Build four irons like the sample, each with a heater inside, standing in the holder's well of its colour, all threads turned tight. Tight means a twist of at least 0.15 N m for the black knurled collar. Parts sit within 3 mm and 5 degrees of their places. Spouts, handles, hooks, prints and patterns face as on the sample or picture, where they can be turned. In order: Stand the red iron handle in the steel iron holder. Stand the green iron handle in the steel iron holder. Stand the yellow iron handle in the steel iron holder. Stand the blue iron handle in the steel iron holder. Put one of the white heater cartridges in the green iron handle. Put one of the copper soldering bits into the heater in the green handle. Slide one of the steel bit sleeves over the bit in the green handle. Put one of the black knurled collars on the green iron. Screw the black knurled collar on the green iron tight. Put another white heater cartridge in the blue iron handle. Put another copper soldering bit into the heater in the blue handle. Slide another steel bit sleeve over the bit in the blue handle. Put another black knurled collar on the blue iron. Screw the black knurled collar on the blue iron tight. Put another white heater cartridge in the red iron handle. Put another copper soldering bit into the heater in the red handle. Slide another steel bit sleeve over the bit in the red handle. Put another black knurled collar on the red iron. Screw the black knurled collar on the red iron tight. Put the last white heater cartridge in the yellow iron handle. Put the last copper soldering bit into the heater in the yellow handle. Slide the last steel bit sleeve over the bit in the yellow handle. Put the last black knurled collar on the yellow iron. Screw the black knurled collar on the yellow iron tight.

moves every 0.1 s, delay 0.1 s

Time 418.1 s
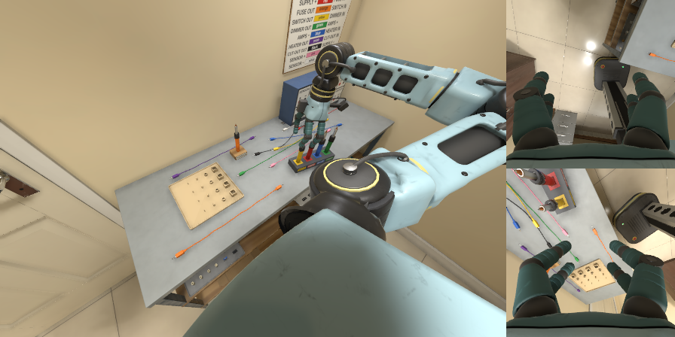C549 R544589357491600498511499401052t519466631i519534631m481533631r481466631e598537299 L393573227500600500562500579112t519566631i519434631m481434631r481566631e404531153 E448550

hold
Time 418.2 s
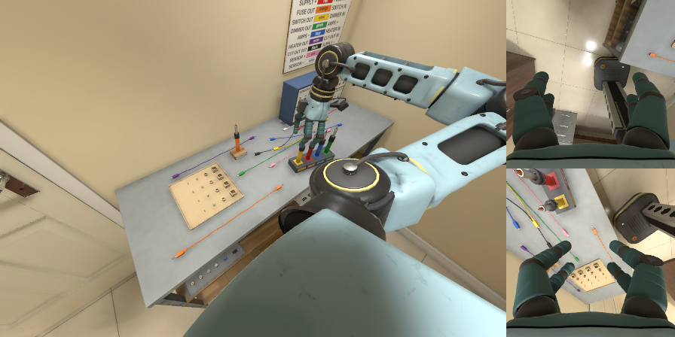C549 R544589357491600498511499401052t519466631i519534631m481533631r481466631e598537299 L393573227500600500562500579112t519566631i519434631m481434631r481566631e404531153 E448550

done
